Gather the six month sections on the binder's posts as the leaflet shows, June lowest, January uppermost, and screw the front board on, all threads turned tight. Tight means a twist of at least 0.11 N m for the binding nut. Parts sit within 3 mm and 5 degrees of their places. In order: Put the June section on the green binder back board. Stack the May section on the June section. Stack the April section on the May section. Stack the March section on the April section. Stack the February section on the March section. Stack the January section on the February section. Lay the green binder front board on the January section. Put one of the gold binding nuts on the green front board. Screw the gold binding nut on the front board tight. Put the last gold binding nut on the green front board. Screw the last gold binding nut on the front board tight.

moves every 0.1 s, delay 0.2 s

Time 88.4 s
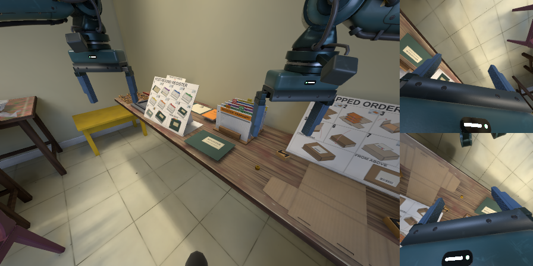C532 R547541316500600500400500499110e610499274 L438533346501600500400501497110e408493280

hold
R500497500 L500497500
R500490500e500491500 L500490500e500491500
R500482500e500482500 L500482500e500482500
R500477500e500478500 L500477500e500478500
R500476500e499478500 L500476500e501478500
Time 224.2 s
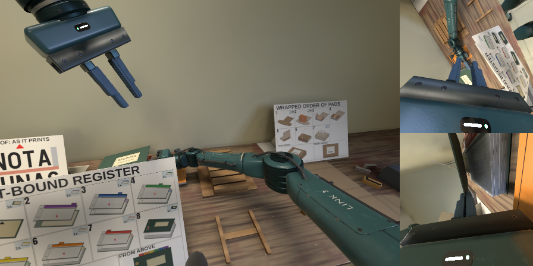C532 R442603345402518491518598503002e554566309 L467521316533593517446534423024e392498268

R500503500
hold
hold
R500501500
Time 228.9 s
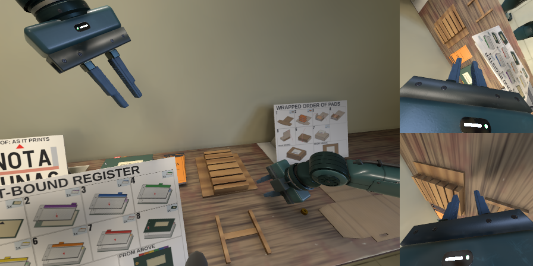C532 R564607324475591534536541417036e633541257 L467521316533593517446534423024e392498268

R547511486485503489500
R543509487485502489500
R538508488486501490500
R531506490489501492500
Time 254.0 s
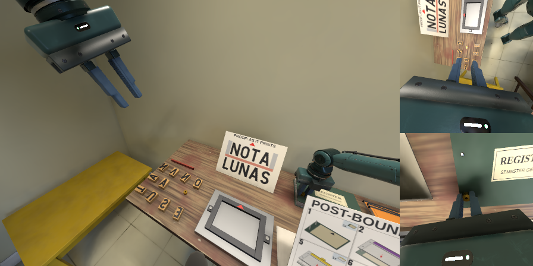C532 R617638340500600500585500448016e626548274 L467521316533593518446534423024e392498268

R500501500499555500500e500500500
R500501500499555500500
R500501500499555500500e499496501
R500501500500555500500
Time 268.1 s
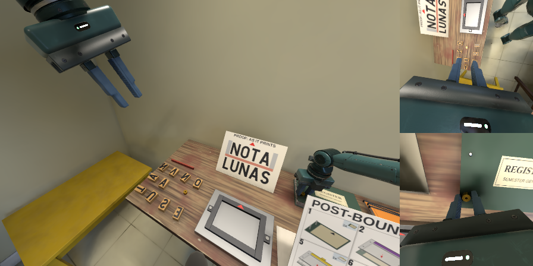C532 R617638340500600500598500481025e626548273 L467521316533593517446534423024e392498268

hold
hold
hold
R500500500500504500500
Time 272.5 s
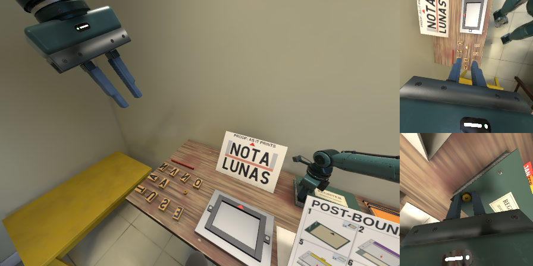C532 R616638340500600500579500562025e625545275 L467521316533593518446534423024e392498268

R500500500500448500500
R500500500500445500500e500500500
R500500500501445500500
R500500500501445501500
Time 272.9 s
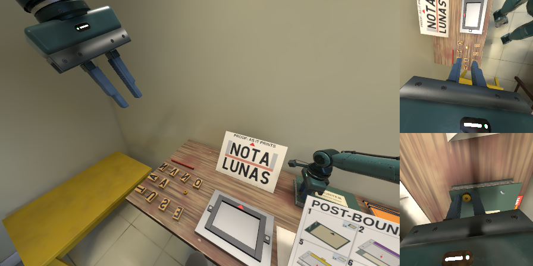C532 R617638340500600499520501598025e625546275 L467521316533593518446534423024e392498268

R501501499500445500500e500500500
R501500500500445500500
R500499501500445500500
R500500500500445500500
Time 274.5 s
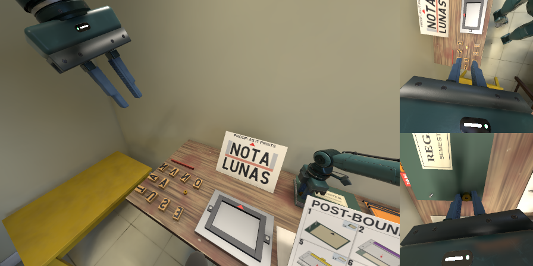C532 R616639340500600499495499400025e626548274 L467521316533593518446534423024e392498268

R501500500501445500500
R500500500501445500500
R500500499500446500500e500498500
R500500500500446500500
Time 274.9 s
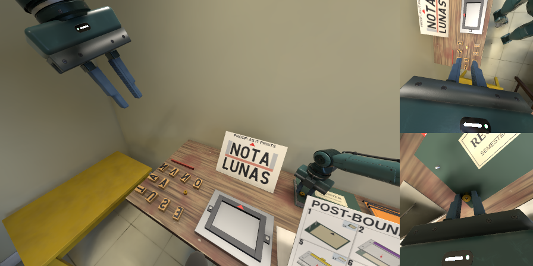C532 R617638340500600500562500422025e626548274 L467521316533593518446534423024e392498268

R500500501501457500500
R500500500500479500500
hold
R499500500500500500500
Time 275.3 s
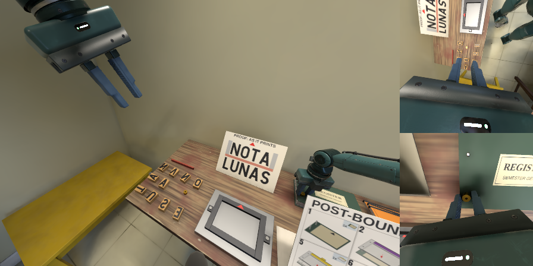C532 R617638340500600500598500480025e626548274 L467521316533593518446534423024e392498268

R500500500500500500492
hold
hold
R500501500500500500493
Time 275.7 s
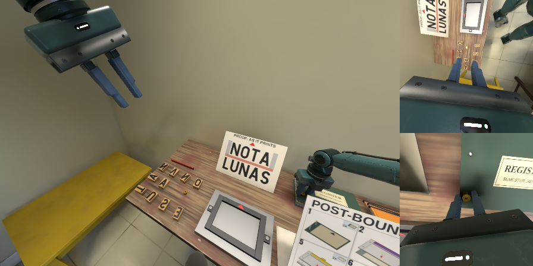C532 R617638340500600499598500480020e626548274 L467521316533593518446534423024e392498268

hold
R500500500500500500493
R500501500500505500500
R500502500500512500500
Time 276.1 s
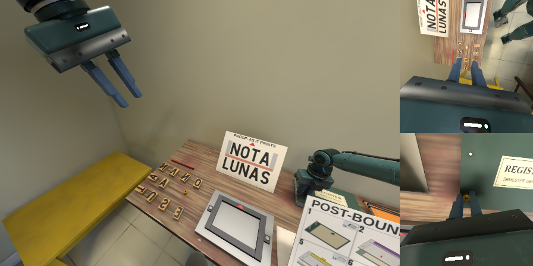C532 R617638340500600499598500480016e626548274 L467521316533593518446534423024e392498268

R500502500500524500500
R500502500500538500500e500499500
R500502500500547500500
R500502500500551500500
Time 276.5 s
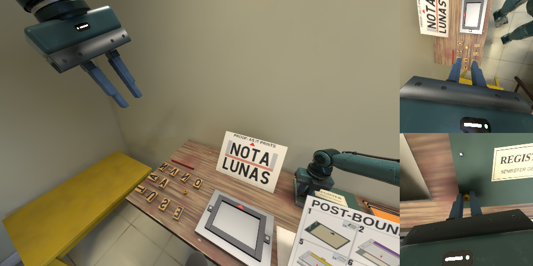C532 R617638340500600500585500448016e626548274 L467521316533593518446534423024e392498268

R500502500499551500500e499499502
R500502500499551500500
R500502500499550500500
R500502500500550500500e499497503
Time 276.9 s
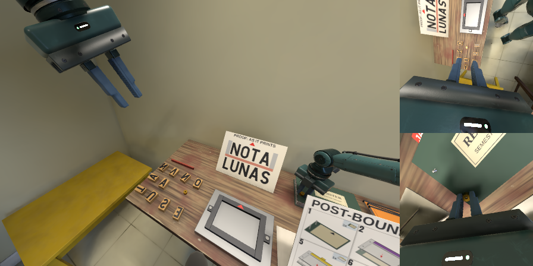C532 R617638340500600500526500404016e626548274 L467521316533593518446534423024e392498268

R500502500500551500500
R500502500499551500500
R500502500499550500500
R500502500499550500500
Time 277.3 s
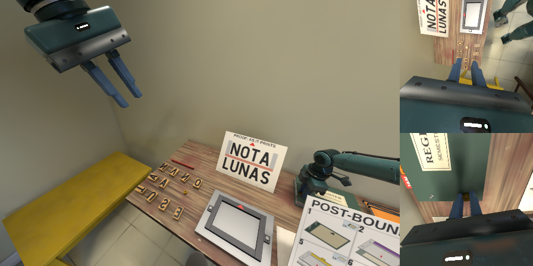C532 R617638340500600500462500407016e626547274 L467521316533593518446534423024e392498268

R500502500500551500500e499498503
R500502500500551500500
R500502500499550500500
R500502500499550500500
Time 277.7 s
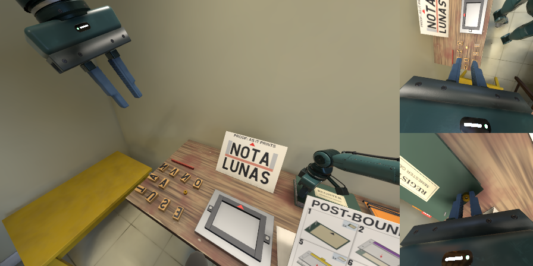C532 R617638340500600500406500466016e626547274 L467521316533593518446534423024e392498268

R500502500500551500500
R500502500500551500500e500498500
R500502500500546500500
R500502500500536500500
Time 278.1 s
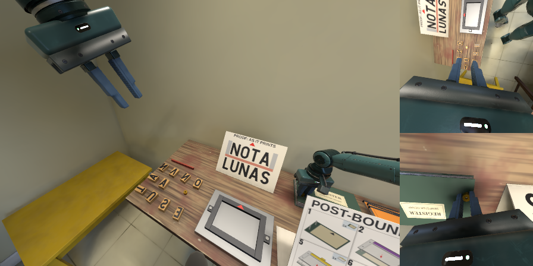C532 R617638340500600500405500531016e626547274 L467521316533593518446534423024e392498268

R500502500500530501500
R500502500499528501500
R500502500499528500500e499499501
R500502500500528500500
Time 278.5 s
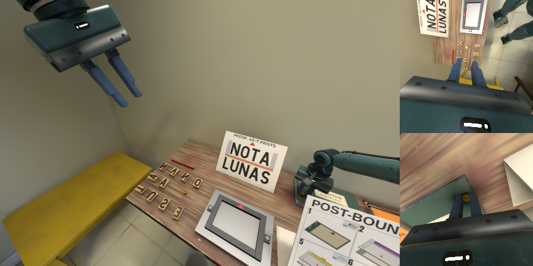C532 R617638340500600500436500577016e626547275 L467521316533593518446534423024e392498268

R500502500500528500500
R500502500500528500500
R500502500500521500500e499497502
R500501500500511500500
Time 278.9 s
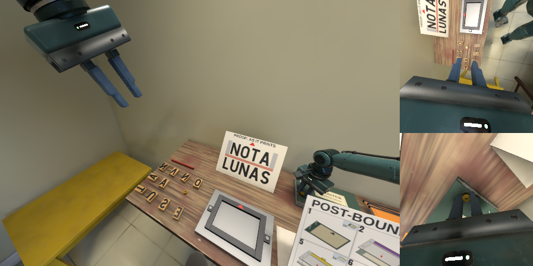C532 R617638340500600500472500596017e626546275 L467521316533593518446534423024e392498268

hold
hold
hold
R500501500500500500510
R500501500500500500508
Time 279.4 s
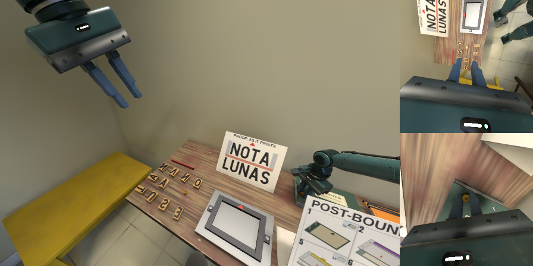C532 R617639340500600500481500598017e625546275 L467521316533593518446534423024e392498268

hold
hold
R500495500500500500511
R500486500
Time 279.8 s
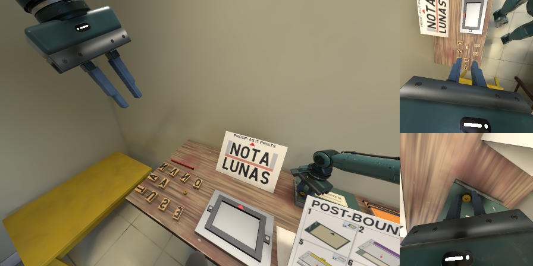C532 R616639340500600500481500598025e625546275 L467521316533593517446534423024e392498268

R495481500499495501500
R486481500498487501500
R475484501497478502500
R467487501495471502500
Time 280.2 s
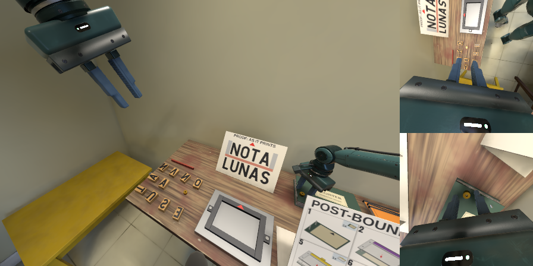C532 R615633340499600499476501597036e626544274 L467521316533593518446534423024e392498268

R461490501495466502500
R456492502495464503500e484496522
R453494502494463503500e481494525
R450495502495462503500
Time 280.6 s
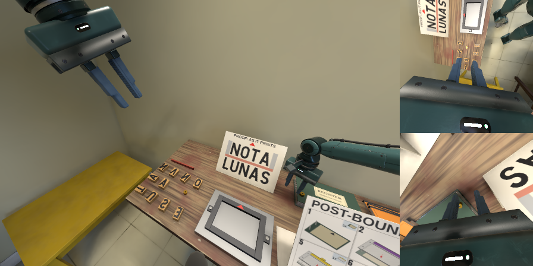C532 R597627341498600491431506572036e622542281 L467521316533593518446534423024e392498268

R449497502496462503500
R448499502496463503500
R448500503496464504500
R448501503497465504500e467501525
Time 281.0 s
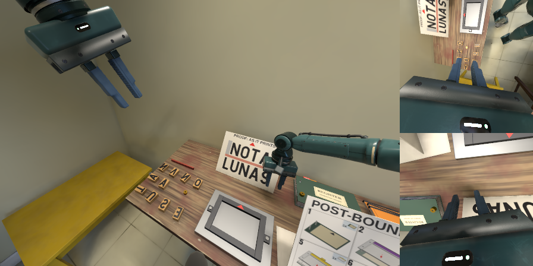C532 R575626342501599483403505522036e612542292 L467521316533593518446534423024e392498268

R448502504498465504500
R448503504499466504500
R448505503500466504500
R448506504501466504500e461506519
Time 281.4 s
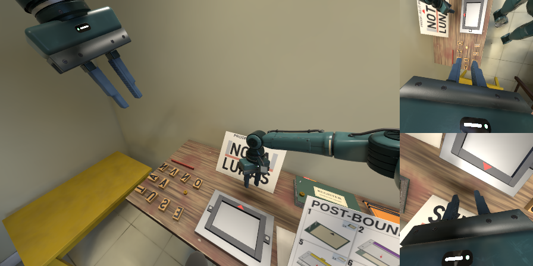C532 R554627343505598481403500476036e601543300 L467521316533593518446534423024e392498268

R447507505501465504500e460506516
R447507504501464505500e459508514
R447507504502463505500e461509510
R448508505503463505500e461508507
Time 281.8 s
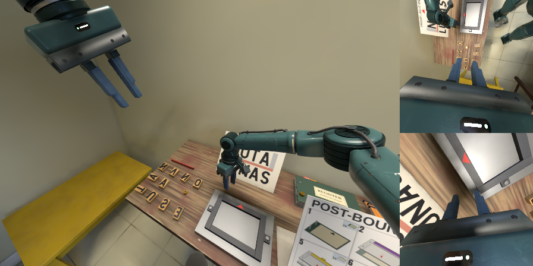C532 R528629345508599485434494425036e580546310 L467521316533593517446534423024e392498268

R448509505503462506500e461510505
R447509505503462506500e459510503
R450509504503463505500
R453509505504465505500
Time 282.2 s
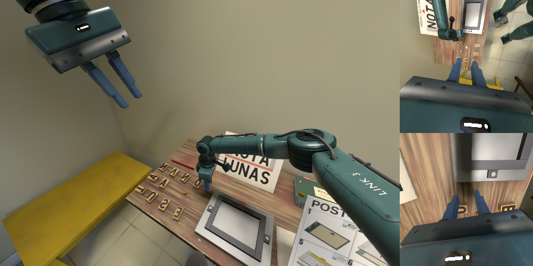C532 R508633346506600492478494403036e567550312 L467521316533593517446534423024e392498268

R460509504503469504500
R468509504503474503500
R478506503502483503500
R490503501501492502500
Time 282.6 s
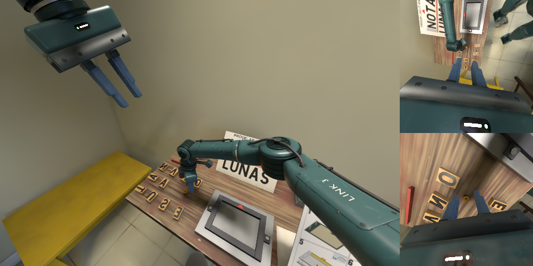C532 R488637348501600499531498405036e547556310 L467521316533593518446534423024e392498268

hold
hold
hold
hold
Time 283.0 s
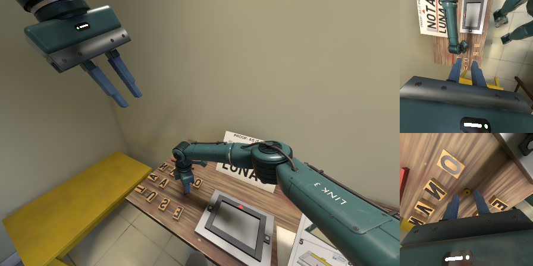C532 R485638348500600500538500408036e545557310 L467521316533593518446534423024e392498268

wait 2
R499507500
R497514499
R497518498
R498517499
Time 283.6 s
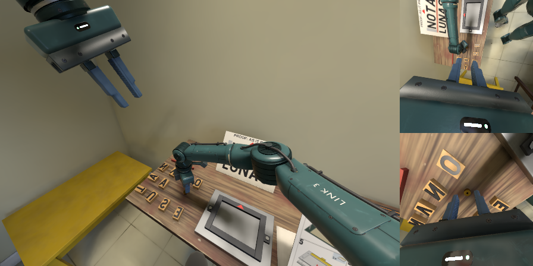C532 R484641348500600500538500407036e544559309 L467521316533593518446534423024e392498268

R499514500
R499511500
R500507500
hold
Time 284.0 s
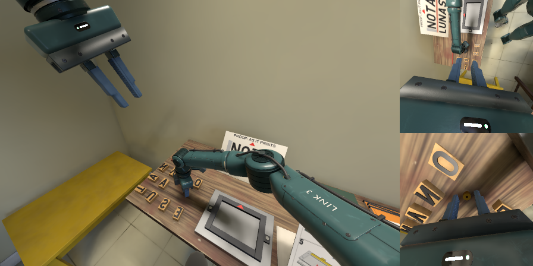C532 R484647348500600500538500407036e542563308 L467521316533593518446534423024e392498268

hold
R500499500500500500464
hold
hold
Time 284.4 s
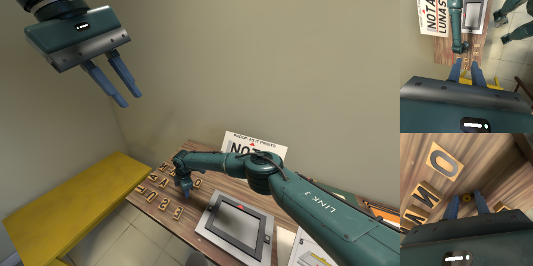C532 R484648348500600500538500407036e541564307 L467521316533593518446534423024e392498268

hold
hold
hold
hold
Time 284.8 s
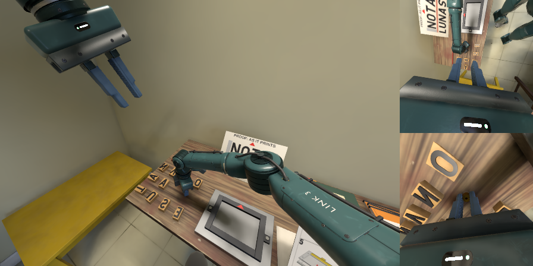C532 R484647348500600500538500407016e541564308 L467521316533593518446534423024e392498268

hold
R500492500e501491503
R502483500
R511478499500500499500
R521479497500499498500
R532480496501498498500
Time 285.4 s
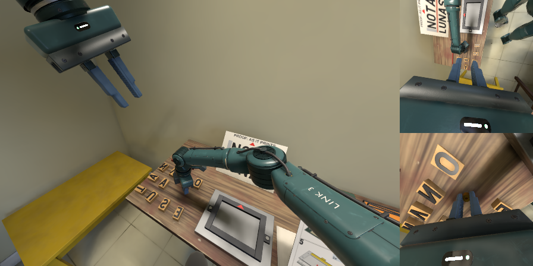C532 R486642347500600500538500407016e545559310 L467521316533593518446534423024e392498268

R539482496500498498500
R545484496500499498500e543482503
R549485496500499497500e542480500
R552487496500499497500
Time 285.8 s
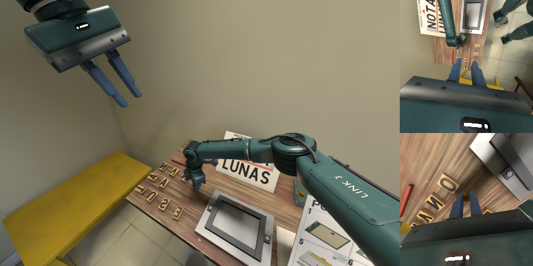C532 R499634346503600501540500408016e558553312 L467521316533593518446534423024e392498268

R553488497500499497500
R553490497499499498500
R553490497499499498500e542488488
R552492497e540488484
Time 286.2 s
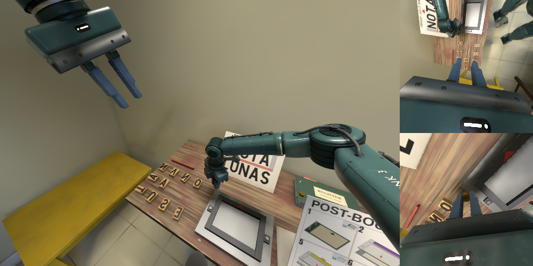C532 R525628345507600502542499409016e582545309 L467521316533593517446534423024e392498268

R552493497499501499500e537491483
R552494497e537494480
R551494498e534494479
R551495498499501500500
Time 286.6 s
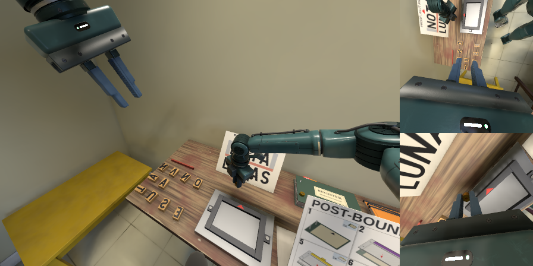C532 R545625344508600501541498409016e595541304 L467521316533593517446534423024e392498268

R551495499499502500500
R552496500499502501500
R553497501500502501500
R553498503500503502500e522498476
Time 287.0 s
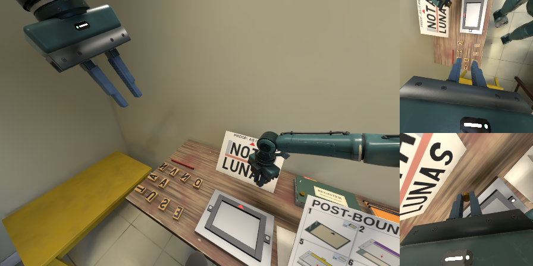C532 R567623343508600500540497408016e610539293 L467521316533593518446534423024e392498268

R552500505500503502500
R552501508500504502500
R552502510500505502500
R551503513501505502500
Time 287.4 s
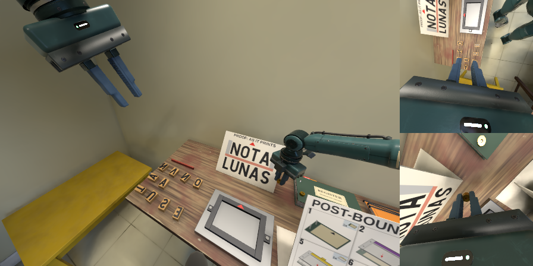C532 R591622345505600500536498407016e620539283 L467521316533593518446534423024e392498268

R548505516501505502500
R545506518501505501500e495505509
R541506519500505501500
R534505517500505500500
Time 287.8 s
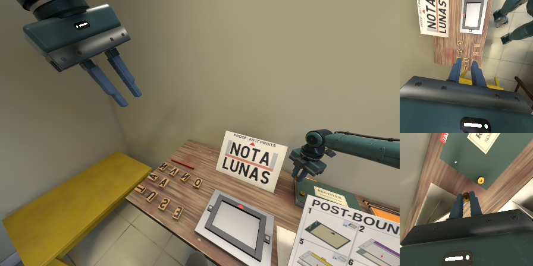C532 R615624352501600500528499404016e621543281 L467521316533593518445534423024e392498268

R526505514500504500500
R514502509
hold
R500500500
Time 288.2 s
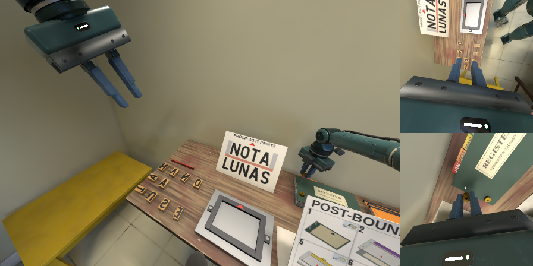C532 R626626357500600499523499403016e617547286 L467521316533593518446534423024e392498268

hold
R500500500
hold
hold
R500506500
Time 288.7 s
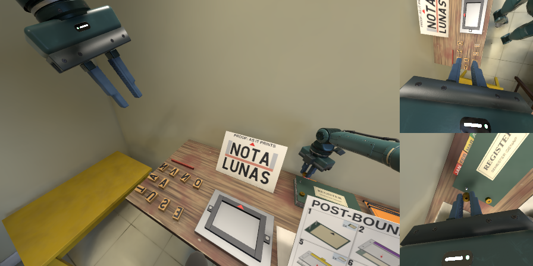C532 R626626357500600499523499403016e617547287 L467521316533593518446534423024e392498268

R499513500
R499516500
R500515500
R500513500501500500500
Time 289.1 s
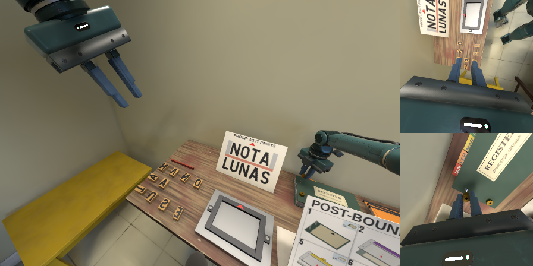C532 R626631357500600499523499403016e616549287 L467521316533593518446534423024e392498268

R500510500
R500508500
R500506500
R500504500
